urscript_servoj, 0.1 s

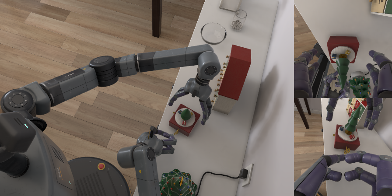R joints 42 46 -61 131 -160 73 -55, 549 11 74, 72 25 -65, 52 -82 26, 0, tips 0 0 176, 22 14 130, -22 13 129, -22 -13 129. L joints 71 16 -54 45 -105 110 -33, 693 68 104, -33 -21 -92, 53 -85 0, 150, tips 22 84 176, 22 -85 176, -22 -84 176, -22 84 176. Torso joints 583. Camera 330 -316 1289, 16 40 -90, 91 -42 -2
servoj([0.7305, 0.8078, -1.0635, 2.2927, -2.7895, 1.2809, -0.9543]) # right
rq_move(255) # right
set_thumb([0.000, 0.000, 0.176]) # right
set_index([0.022, 0.014, 0.130]) # right
set_middle([-0.022, 0.013, 0.129]) # right
set_ring([-0.022, -0.013, 0.129]) # right
servoj([1.2313, 0.2838, -0.9431, 0.7871, -1.8358, 1.9146, -0.5735]) # left
rq_move(2) # left
set_thumb([0.022, 0.084, 0.176]) # left
set_index([0.022, -0.085, 0.176]) # left
set_middle([-0.022, -0.084, 0.176]) # left
set_ring([-0.022, 0.084, 0.176]) # left
set_torso([0.583])

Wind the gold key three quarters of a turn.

set_index([0.022, 0.013, 0.130]) # right
set_middle([-0.022, 0.013, 0.130]) # right
set_ring([-0.022, -0.013, 0.130]) # right
servoj([1.2069, 0.2854, -0.9536, 0.7828, -1.8404, 1.8858, -0.5866]) # left
rq_move(37) # left
set_thumb([0.022, 0.072, 0.176]) # left
set_index([0.022, -0.074, 0.176]) # left
set_middle([-0.022, -0.072, 0.176]) # left
set_ring([-0.022, 0.072, 0.176]) # left
